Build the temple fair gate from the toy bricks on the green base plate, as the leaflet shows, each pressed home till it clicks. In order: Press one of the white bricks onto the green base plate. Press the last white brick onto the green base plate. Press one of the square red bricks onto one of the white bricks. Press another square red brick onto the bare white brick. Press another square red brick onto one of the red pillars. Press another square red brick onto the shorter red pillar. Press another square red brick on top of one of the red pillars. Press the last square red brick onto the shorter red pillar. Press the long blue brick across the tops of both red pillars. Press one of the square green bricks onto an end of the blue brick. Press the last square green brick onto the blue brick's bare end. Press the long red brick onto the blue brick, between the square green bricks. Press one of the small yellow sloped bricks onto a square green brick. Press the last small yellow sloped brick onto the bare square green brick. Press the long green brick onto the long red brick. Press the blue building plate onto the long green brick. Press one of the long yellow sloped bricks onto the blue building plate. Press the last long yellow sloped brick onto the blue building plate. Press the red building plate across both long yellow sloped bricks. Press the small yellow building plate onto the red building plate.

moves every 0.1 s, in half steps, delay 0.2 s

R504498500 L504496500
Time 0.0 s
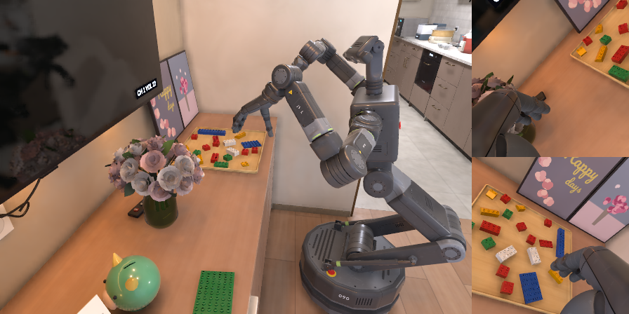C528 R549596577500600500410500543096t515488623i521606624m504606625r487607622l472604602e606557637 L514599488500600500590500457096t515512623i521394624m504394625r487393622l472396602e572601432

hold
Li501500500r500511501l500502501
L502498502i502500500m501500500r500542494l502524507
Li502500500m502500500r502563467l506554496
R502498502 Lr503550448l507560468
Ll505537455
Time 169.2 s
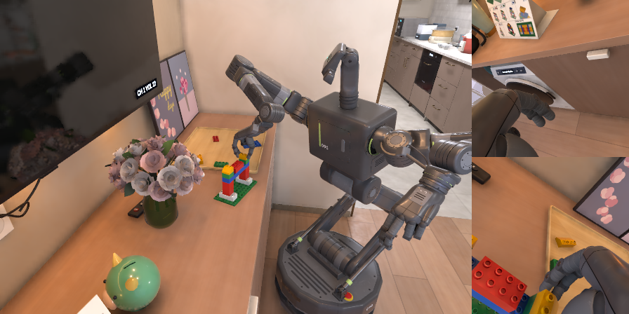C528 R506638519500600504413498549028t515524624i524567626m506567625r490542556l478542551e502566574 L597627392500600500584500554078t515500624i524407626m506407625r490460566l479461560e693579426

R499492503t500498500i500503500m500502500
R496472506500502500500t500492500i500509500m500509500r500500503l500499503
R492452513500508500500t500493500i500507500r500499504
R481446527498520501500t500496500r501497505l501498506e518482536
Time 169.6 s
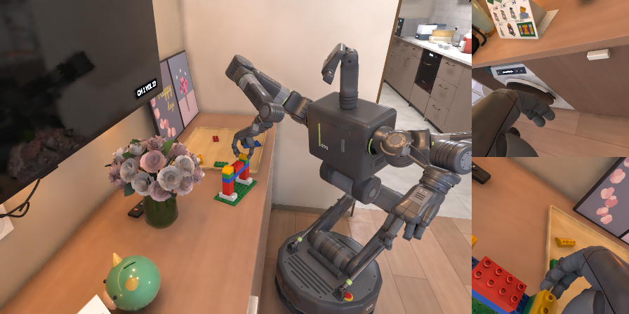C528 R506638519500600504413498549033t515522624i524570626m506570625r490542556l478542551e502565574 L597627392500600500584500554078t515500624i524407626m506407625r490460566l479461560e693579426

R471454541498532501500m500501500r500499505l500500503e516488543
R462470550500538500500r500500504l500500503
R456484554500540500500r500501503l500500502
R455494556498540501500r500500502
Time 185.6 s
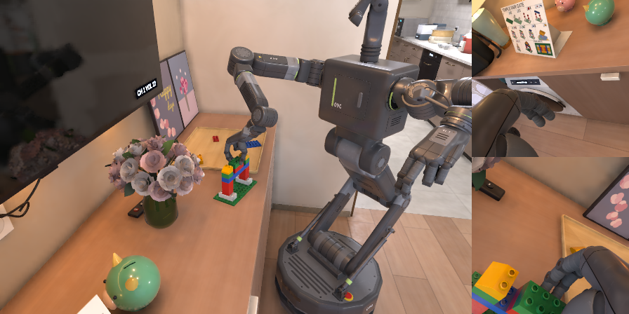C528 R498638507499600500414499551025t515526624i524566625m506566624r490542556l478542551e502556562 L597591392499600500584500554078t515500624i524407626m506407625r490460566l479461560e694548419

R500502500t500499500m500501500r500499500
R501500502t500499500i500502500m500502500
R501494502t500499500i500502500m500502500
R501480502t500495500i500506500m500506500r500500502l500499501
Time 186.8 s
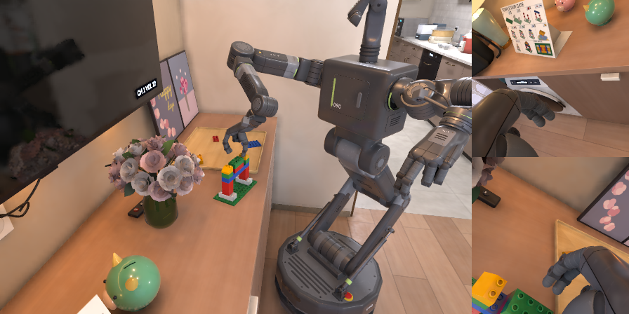C528 R498628507500600500414500551045t515516624i524577625m506577625r490540564l478540557e503551564 L597591392500600500584500554078t515500624i524407626m506407625r490460566l479461560e694548419

hold
Ri500500501
Rt500497501i499505502m500496498
Rt500489502i497514502m499480488l501500501
Rt500479501i495522500m499472472
Rt500477498i494522497m500474459
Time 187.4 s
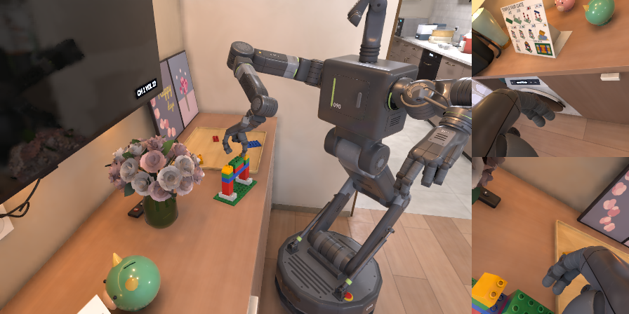C528 R498628507500600500414500551046t515516624i523578626m506576624r490540566l478540558e503551564 L597591392500600500584500554078t515500624i524407626m506407625r490460566l479461560e694548419

Rt500483497i494514497m501488465l500499500
Ri498506498m501496480
Ri498502499m501500492
hold
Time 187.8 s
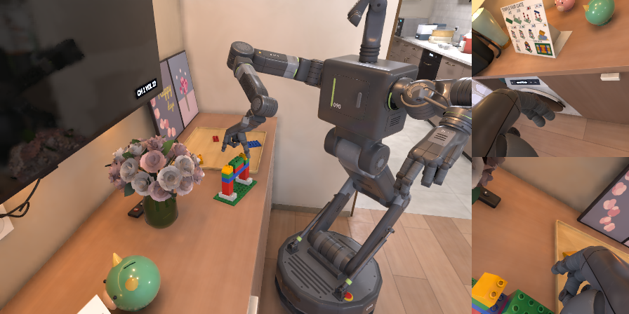C528 R498629507500600500414500551068t515491624i517604625m505544582r490540566l479539559e503551564 L597591392500600500584500554078t515500624i524407626m506407625r490460566l479461560e694548419

R500496506t500502501i499497501m500500499
R503482520t500508502i500492502
R508470542500504500500t500513501i500487501
R512470574500510500500t500513501i500488500
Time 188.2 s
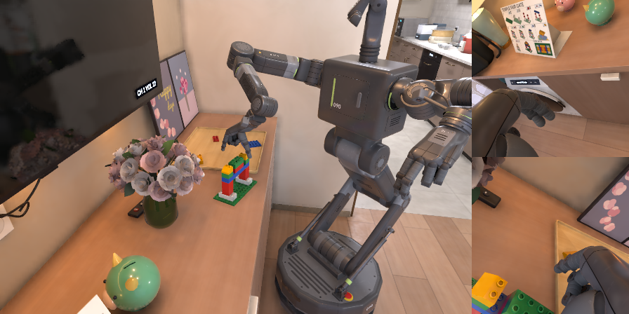C528 R498628507500600500414500551071t515488623i515605624m506544574r490540566l479539559e503551564 L597591392500600500584500554078t515500624i524407626m506407625r490460566l479461560e694548419

R512478599500518500500i500489493e504484581
R512486616500522500500i500489486e508490594
R510494619500524500500t500501497i500496492
R506502620502522499500t501505493i500497493
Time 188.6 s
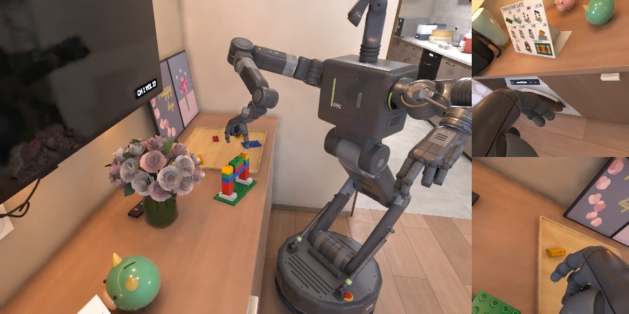C528 R500623520500600500418500557047t515503626i515588624m506544574r490540566l479539559e503548576 L597591392500600501584500554078t515500624i524407626m506407625r490460566l479461560e694548419

R504508619502522499500t500508487i500499497
R504518619502522499500t500503493
R505530614500524500500t499503492
R504538613500524500500t500501501i500497500m500500499
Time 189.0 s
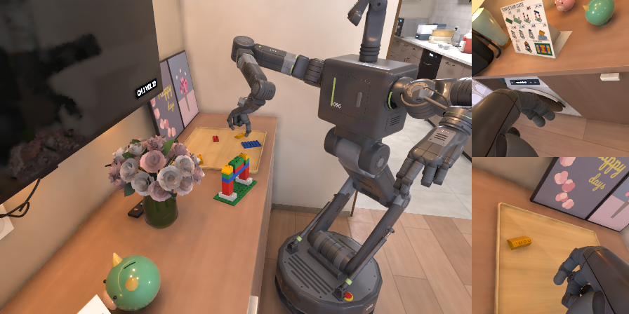C528 R502623544500600500428500569038t516509618i515581612m506544574r490540566l479539559e507549598 L597591392499600500584500554078t515500624i524407626m506407625r490460566l479461560e694548419

R505544610500522500500t500501498i500500499m501500500
R509548609502522499500t500501497i500501500m501500500
R514550605502522499500m500500501
R518550606502524499500m499500500
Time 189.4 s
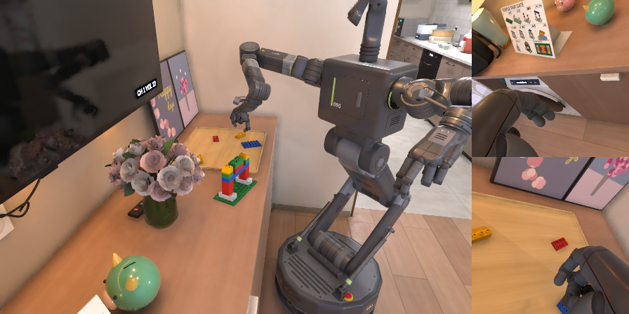C528 R503630567500600499440500580035t515512614i515579611m506544574r490540566l479539559e516559621 L597591392499600500584500554078t515500624i524407626m506407625r490460566l479461560e694548419

R524548604500522500500
R532546601500522500500e597532571 Le500502500
R539548597500522500500e588508555
R544558595503524501500e575490542
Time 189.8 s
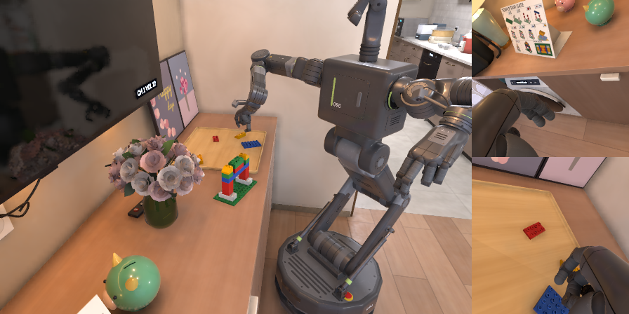C528 R507641589501600500453501588035t515513610i515581611m506544574r490540566l479539559e534570639 L597591392499600500584500554078t515500624i524407626m506407625r490460566l479461560e695548419

R546566586503524501500e554484524
R534566550502516499500e510488505
R520562529502510499500e485492492
R507538508500506500500e480498490
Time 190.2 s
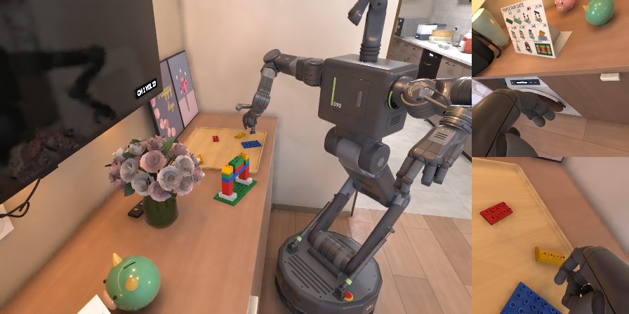C528 R515652607500600500467500594035t515513610i515581611m506544574r490540566l479539559e549570648 L597591393499600500584500554078t515500624i524407626m506407625r490460566l479461560e694548419

hold
hold
hold
hold
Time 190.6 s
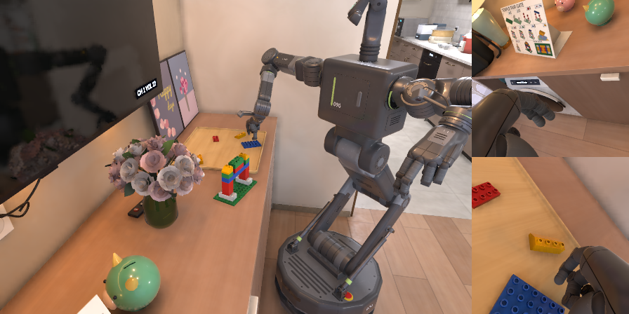C528 R518660611500600500472500596035t515513610i515581611m506544574r490540566l479539559e546569647 L596591392500600500584500554078t515500624i524407626m506407625r490460566l479461560e694548419

R497500499
R497500497
hold
hold
